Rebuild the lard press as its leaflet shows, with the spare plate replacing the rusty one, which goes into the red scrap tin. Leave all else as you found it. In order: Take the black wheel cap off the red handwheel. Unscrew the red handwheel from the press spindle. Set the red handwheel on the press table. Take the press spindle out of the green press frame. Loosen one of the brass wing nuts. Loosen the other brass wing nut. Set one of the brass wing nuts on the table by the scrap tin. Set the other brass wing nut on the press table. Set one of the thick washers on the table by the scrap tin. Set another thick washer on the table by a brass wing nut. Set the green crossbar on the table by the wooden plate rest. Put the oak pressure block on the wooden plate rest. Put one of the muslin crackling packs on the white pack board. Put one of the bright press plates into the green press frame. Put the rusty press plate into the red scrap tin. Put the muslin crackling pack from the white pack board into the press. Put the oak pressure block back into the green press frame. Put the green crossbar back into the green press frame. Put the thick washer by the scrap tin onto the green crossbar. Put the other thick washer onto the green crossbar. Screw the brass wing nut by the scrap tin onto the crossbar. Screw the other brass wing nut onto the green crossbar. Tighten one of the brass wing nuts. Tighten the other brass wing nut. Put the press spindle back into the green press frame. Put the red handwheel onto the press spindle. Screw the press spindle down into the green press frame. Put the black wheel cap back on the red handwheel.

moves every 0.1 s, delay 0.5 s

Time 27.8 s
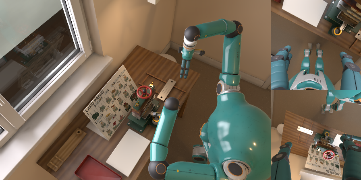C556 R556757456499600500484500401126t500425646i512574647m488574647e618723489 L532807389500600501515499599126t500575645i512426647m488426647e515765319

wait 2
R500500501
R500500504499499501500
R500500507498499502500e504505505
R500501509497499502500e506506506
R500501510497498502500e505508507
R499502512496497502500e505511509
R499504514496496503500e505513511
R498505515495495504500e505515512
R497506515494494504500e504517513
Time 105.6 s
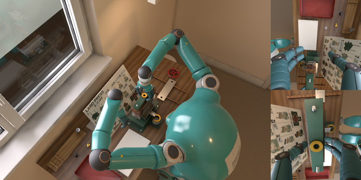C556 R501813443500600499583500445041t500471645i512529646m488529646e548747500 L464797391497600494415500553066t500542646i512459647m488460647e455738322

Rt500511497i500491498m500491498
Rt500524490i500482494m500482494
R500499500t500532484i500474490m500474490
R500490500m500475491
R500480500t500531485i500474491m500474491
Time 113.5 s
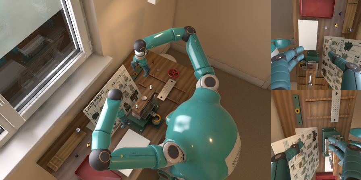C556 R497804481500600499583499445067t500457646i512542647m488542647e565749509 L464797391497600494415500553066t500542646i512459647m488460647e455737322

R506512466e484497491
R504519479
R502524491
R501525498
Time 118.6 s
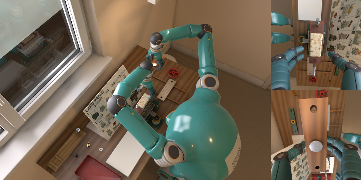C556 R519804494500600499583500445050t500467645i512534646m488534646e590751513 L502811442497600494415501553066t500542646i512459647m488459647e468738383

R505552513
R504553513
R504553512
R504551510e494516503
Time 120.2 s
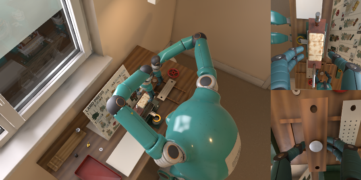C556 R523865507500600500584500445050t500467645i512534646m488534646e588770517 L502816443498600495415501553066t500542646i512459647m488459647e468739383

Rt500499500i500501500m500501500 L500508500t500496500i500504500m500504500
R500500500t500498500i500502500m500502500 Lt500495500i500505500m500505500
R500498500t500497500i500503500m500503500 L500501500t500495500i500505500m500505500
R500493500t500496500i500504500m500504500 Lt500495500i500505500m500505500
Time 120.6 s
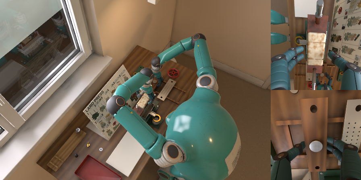C556 R524870508500600500584500445050t500466645i512534646m488534646e587773517 L502825442498600494415501553066t500542646i512459647m488459647e467744386

R500487500t500495500i500505500m500505500 Lt500495500i500505500m500505500
R500482500i500503500m500503500 Lt500495500i500505500m500505500
R501478499 Lt500495500i500505500m500505500
R507476495501500499500 Lt500499500i500501500m500501500
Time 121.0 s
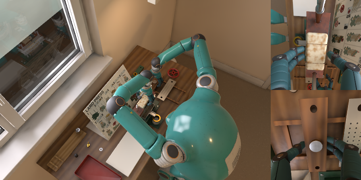C556 R524870508500600500584500445055t500464645i512536646m488536646e587773517 L503827443498600495415501553058t500538646i512463647m488463647e467745386

R515476489502500498500 Lt500490498i500507499m500507499
R526480479502500498500 Lt500481495i500514497m500514497
R536487472502500498500t500497500i500503500m500503500 Lt500475492i500519495m500520495
R537497471502500498500 Li500519495
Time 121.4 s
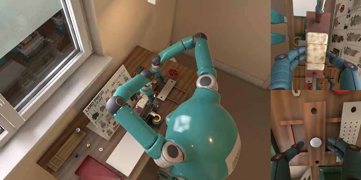C556 R524864508500600500584500445063t500459645i512540646m488540646e588771517 L503827443498600495415501553050t500534646i512467647m488467647e467745386

R531507475502500499500e514496497 L500497500t500475492i500521495m500521495
R520516484501500499500 L500485500m500521494
R508519493 L500472500
R502513498500500499500 L500463501
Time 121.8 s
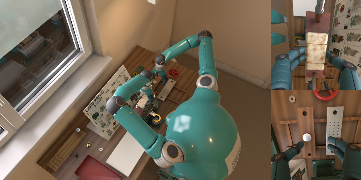C556 R535854500502600504584500445065t500458645i512540646m488540646e598765516 L503827443498600495415501553047t500532645i512468647m488468647e467745386

R500505500 L500460500
L501459500
L500462499
L495469493e502483487
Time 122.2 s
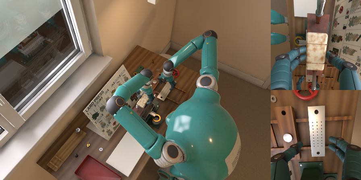C556 R544860492503600506584500446069t500456645i512542646m488542646e601765515 L503821443498600495415501553046t500532645i512469647m488468647e467742385

L490477484
R500500499 L482486470
L475492459
L472497454500501500500
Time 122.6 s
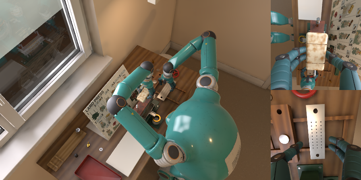C556 R544861492504600506584500445069t500456645i512542646m488542646e600766516 L502804442497600495415501553046t500532645i512469647m488469647e469735381

L472500453
L474502456
L477503462
L484507474
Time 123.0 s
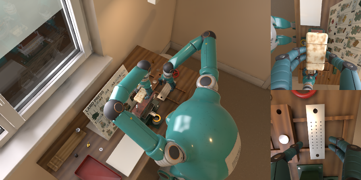C556 R544861492504600506584500445069t500456645i512542646m488542646e600766516 L495797431497600495415500553046t500532645i512469647m488469647e464730368

L490514485e496504485
L494528490
L494541491
L494550490499501500500
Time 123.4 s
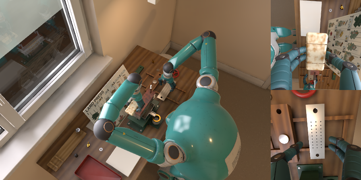C556 R544861492504600506584500445069t500456645i512542646m488542646e600766516 L484798412497600496416500554046t500532645i512469647m488469647e456733347

L494553490
L494553490e490524501
L494554490e491524502
L494553490e491527503
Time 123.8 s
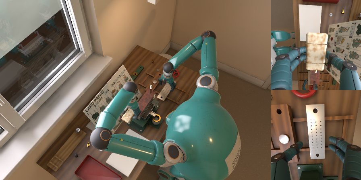C556 R544861492504600506584500445069t500456645i512542646m488543646e600766516 L481809406497600495416500554046t500532645i512469647m488469647e453737342

L494553490e492529503
L494554491500501501500e492530504
L495552492e493531504
L497545495e495527505
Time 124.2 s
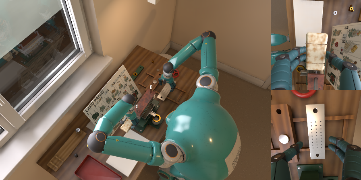C556 R544861492504600506584500445069t500456645i512542646m488542646e600766516 L478833402497600494416501554046t500532645i512469647m488469647e449748343

L499535497e497522506
L500518500e499511505
hold
L500500500
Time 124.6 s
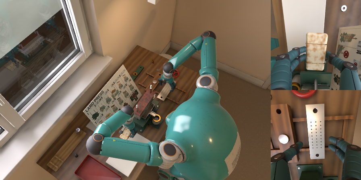C556 R544861492504600506584500445069t500456645i512542646m488543646e600766516 L476856398497600494416500555046t500532645i512469647m488469647e445762345

hold
hold
hold
L500499500
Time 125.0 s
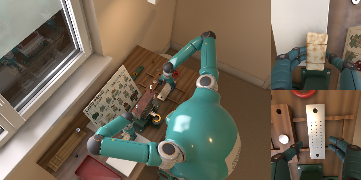C556 R544861492504600506584500445069t500456645i512542646m488543646e600766516 L476866397497600494416500555046t500532645i512469647m488469647e445768347

R500501501
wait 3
R503509501 L504507500
R505518502500501500500 L508514500499499500500
R504523502 L506515500
R502523501 L502513500499499501500t500481495i500515496m500516496
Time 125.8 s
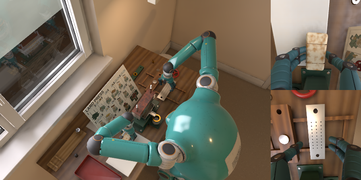C556 R544861493504600506584500445069t500456645i512542646m488543646e600766516 L476865397497600494416500555046t500532645i512469647m488469647e445768347

R501516500 Lt500494499i500505499m500505499
R500508500t500505500i500496500m500496500 Lt500501500i500499500m500499501
R499503500i500495500m500495500 Lt500502500i500498500m500497501
R499501500t500505500i500495500m500495500 L500500499t500502500i500496500m500496501
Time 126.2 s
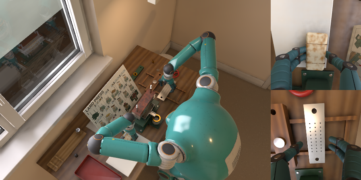C556 R545868493504600506583500445069t500456645i512542646m488543646e599769516 L478870397497600493416501554046t500532645i512469647m488469647e445771349

Rt500505500i500495500m500495500 L500488499t500503500i500495500m500494501
Rt500505500i500495500m500495500 L500474500t500505500i500495500m500492501
Rt500505500i500495500m500495500 L502459504501500500500m500495500e503471494
Rt500501500i500499500m500499500 L504452507t500502500m500498500e505467497
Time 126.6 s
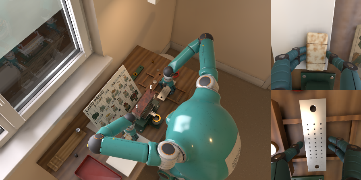C556 R546872493504600506583500445063t500459645i512540646m488540646e598771517 L478871397496600493416501554050t500535646i512468647m488468646e445772350

Rt500509498i500494499m500494499 L506448511e506466498
Rt500519496i500487498m500487498 L507449513t500504500i500495500m500497500e507469501
Rt500525493i500481496m500481496 L508448515t500505500m500496500
R501500500 L509450515500499499500t500504500
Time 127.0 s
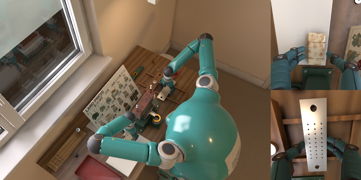C556 R546872493504600506583500445055t500463645i512536646m488536647e598771517 L478861397496600493416500554060t500539646i512463647m488461647e445765348

R500492500t500525493i500480496m500480496 L508449515
R500484500 L508449515
R499469503 L509450515e512473505
R498457507 L509450515
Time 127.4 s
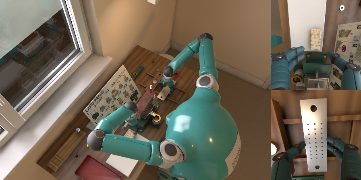C556 R545873493504600506583500445053t500465645i512535646m488535646e598771517 L480841402496600494416500554064t500541646i512460647m488460647e447754347

R497450511 L508453514
R496450512 L507459513500500499500
R495449514 L507473514
R495450515 L508487516
